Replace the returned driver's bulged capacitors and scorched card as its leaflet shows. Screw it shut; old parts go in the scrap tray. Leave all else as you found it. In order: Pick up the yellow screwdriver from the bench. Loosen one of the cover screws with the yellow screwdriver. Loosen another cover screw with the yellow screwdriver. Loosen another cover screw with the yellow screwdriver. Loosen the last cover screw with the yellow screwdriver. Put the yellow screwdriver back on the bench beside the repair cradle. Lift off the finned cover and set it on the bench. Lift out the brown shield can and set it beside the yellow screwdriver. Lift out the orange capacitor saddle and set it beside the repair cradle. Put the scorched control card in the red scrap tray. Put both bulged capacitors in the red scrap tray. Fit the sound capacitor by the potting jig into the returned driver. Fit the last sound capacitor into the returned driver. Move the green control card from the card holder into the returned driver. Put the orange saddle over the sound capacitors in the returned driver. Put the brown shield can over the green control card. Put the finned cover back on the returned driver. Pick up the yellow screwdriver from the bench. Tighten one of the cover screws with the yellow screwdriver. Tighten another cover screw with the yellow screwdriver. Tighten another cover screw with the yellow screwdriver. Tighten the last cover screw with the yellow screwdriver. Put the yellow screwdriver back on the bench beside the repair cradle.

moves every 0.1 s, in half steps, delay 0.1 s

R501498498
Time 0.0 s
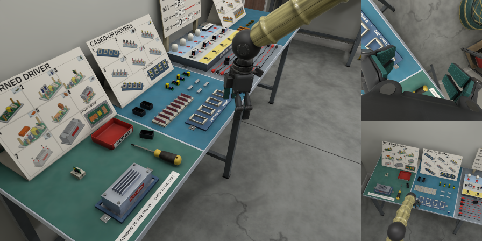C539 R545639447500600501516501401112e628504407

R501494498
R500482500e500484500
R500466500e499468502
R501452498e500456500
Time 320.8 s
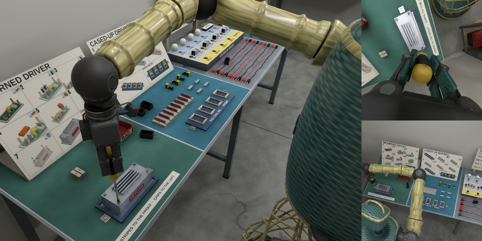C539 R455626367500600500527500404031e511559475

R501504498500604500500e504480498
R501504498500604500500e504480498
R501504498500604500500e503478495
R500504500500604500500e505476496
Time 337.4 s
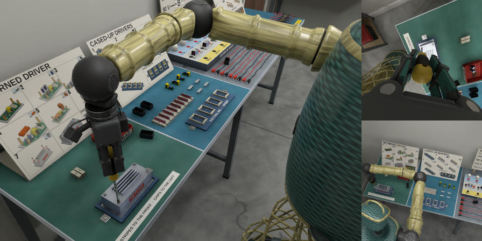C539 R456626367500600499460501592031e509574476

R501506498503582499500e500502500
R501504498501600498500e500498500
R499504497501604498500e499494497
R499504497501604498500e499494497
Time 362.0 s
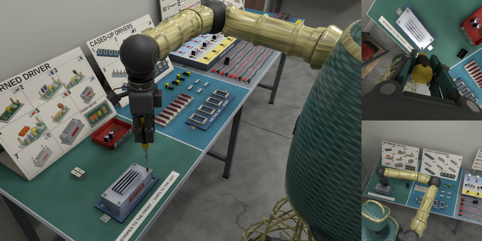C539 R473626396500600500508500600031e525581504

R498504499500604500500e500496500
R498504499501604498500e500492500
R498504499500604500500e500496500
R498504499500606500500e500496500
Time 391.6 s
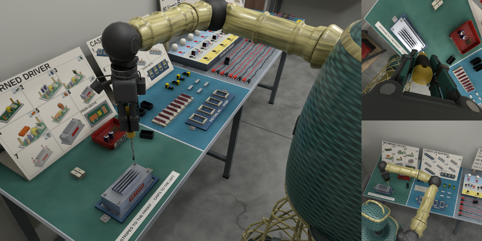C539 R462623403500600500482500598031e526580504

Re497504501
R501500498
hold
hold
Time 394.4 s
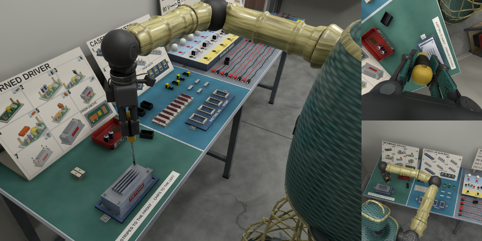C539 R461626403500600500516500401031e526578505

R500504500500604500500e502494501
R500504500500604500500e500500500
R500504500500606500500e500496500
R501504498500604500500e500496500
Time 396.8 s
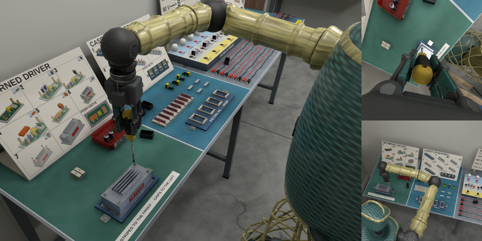C539 R461625403500600501599500486031e526580504

R501502498500398500500e500506500
R500500500500396500500e500502500
R502500501500396500500e500506500
R500496500499396502500e500500500
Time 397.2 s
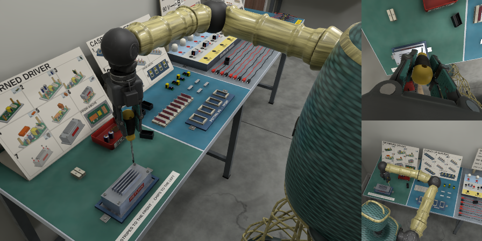C539 R461625403500600501581499559031e525581504

R501502498500396500500e498508499
R501502498500396500500e502508501
R501502498500398500500e500502500
R502500501500396500500e500506500
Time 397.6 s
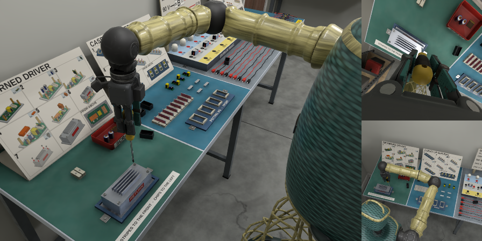C539 R461625403500600500517500599031e525582504

R502496501500414500500
R501502498500456500500
R500498500500488500500
hold
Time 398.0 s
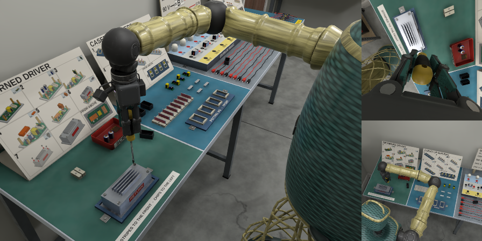C539 R461625403500600500460499592031e526582504

hold
R501502498
R504506498
R504508498
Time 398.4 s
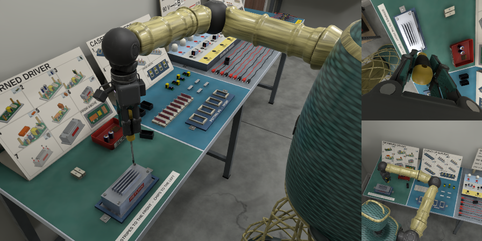C539 R462625403500600500460500591031e526582504

R503508499500508500500e501510503
R500506500500542500500e500510500
R498504499500580500500e498504499
R497504498500602500500e498500499
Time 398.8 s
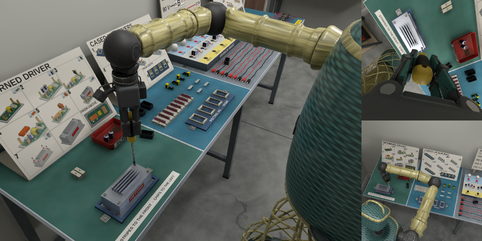C539 R462626403500600500479500598031e526583504

R497504498500606500500e498500499
R497504498500606500500e498502499
R497504501500604500500e500502500
R497504501500606500500e500500500
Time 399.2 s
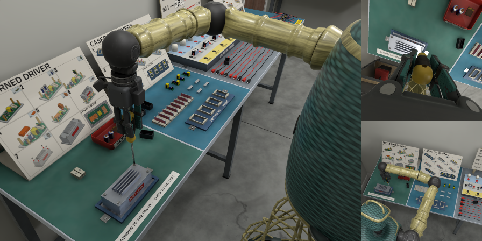C539 R461626402500600501554500584031e525583504

R497504501500604500500e502498501
R498504499500604500500e500498500
R498504499499606502500e501500503
R499504502499604502500
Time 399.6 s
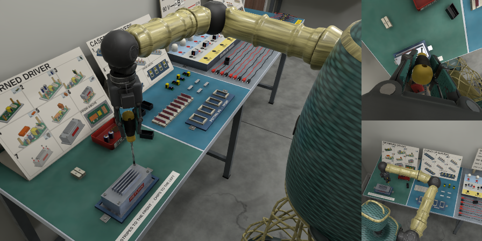C539 R461626403501600501597499523031e525582504

R499504502499606502500e504496505
R499504502502606501500e500504500
R500504500502606501500e500502500
R500504500500606500500e500500500
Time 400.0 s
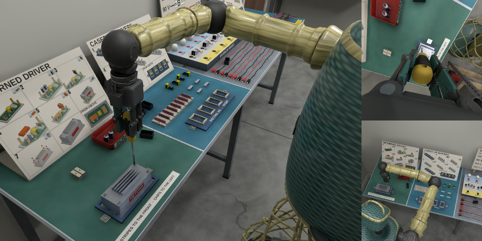C539 R461626403500600500586500448031e526582504

R500504500500604500500e500502500
R499504502500604500500e502498501
R500504500500604500500e500496500
R500504500502604501500e500500500
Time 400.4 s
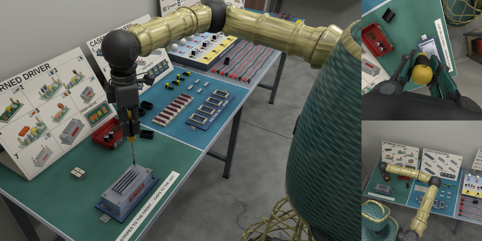C539 R461626403500600500525500403031e526581504

R500504500502604501500
R502504501500604500500e502494501
R500504500500604500500e500502500
R500504500500604500500e500502500
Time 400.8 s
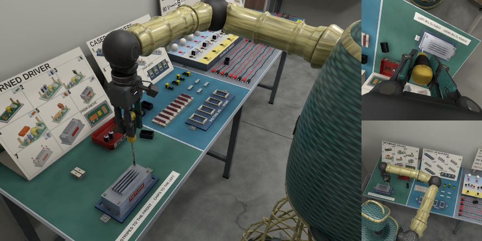C539 R462626403500600500450500413031e526579505

R500504500500604500500e500498500
R500504500500604500500e500500500
R498498499499572502500
R498490499499530502500
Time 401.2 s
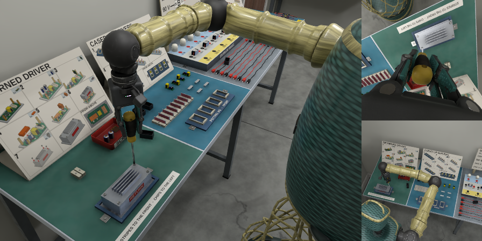C539 R462626403501600500405501470031e526579505

R498488499499476502500e502496501
R500490500499428502500e500504500
R502498501500404500500e500506500
R499498502500398500500e500502500
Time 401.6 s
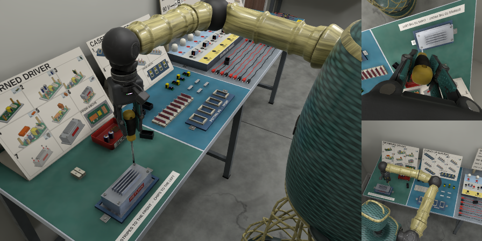C539 R461625403500600500417500445031e526579505

R498500499502396501500e500504500
R498496499500396500500e500502500
R501500498500398500500e498508499
R498500499500396500500e498508499
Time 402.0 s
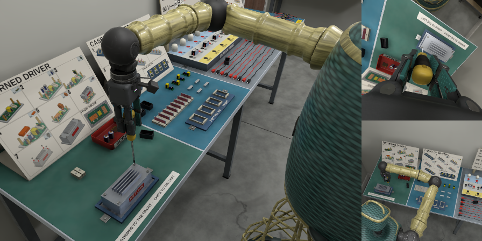C539 R461625403500600500478500402031e526579505

R498500499500396500500e500500500
R501502498500396500500e500504500
R500496500501396503500e500502500
R501496498502396501500e498506499
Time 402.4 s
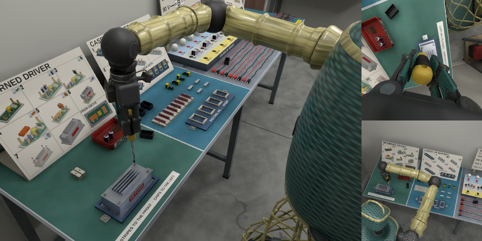C539 R461625403500600500553500415031e526581504

R501502498500396500500e498506496
R499502497500396500500e500502500
R500502500500396500500e500504500
R501496498500396500500e500500500
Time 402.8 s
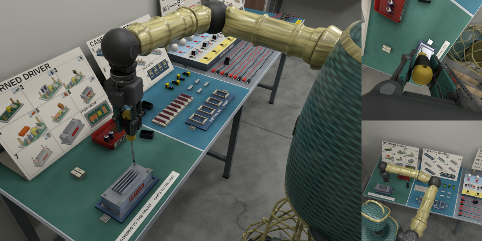C539 R461625403500600500597500476031e526582504

R501498498500396500500e500502500
R501500498500396500500e498508499
R500498500500396500500e500506500
R501500498500396500500e497504501
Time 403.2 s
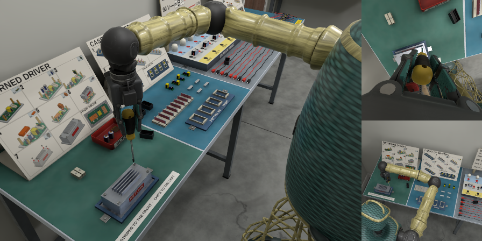C539 R461625403500600500586500551031e525582504

R501500498500396500500e500502500
R501498498499396502500e500502500
R501500498499396502500e501504503
R502500501500398500500e500504500
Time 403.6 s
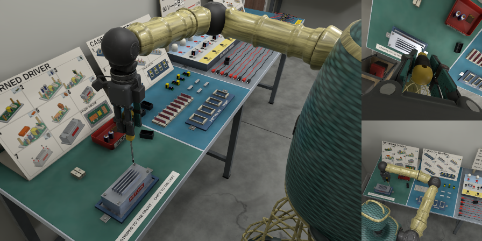C539 R461625403500600500526500597031e525583504

R502500501500396500500e500502500
R500500500500414500500
R500500500500456500500e498498499
hold
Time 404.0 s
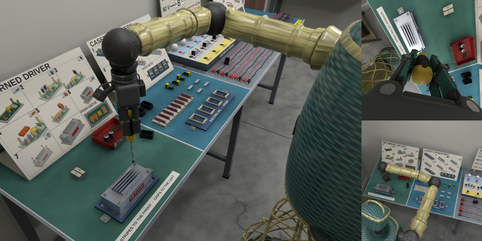C539 R461625403500600500461500592031e526583504

hold
hold
R503500499
R504504498
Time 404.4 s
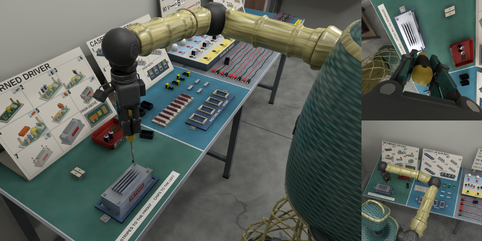C539 R462625403500600500460500592031e526584504

R504508498
R501510498500506500500
R498506499500542500500e500504500
R498504499500582500500e500506500
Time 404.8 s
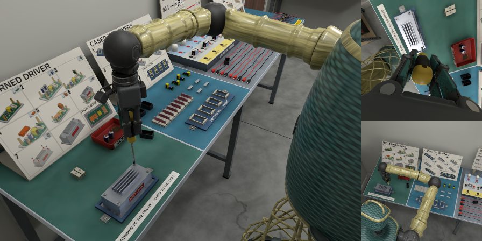C539 R462626403500600500465500594031e526584504

R497504498500600500500e497502498
R497504498500604500500e498500499
R497504498500606500500e495502497
R497504498500606500500e500506500
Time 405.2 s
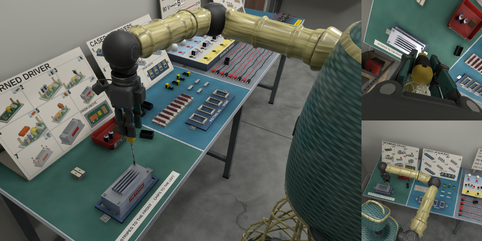C539 R461626402500600500536500593031e525584504

R497504498500604500500e498500499
R497504501499604502500e499500502
R497504501499606502500e502502504
R497504501499606502500e501502506
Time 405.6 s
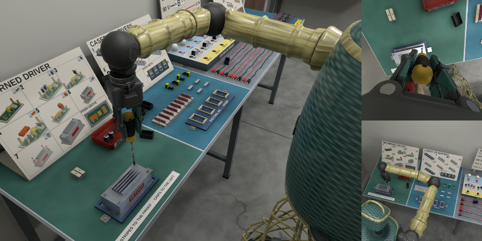C539 R461626403500600501591499542031e525584503

R497504501499606502500e502500504
R499504502499606502500e504502505
R499504502499606502500e502502504
R500504500499604502500e501502503
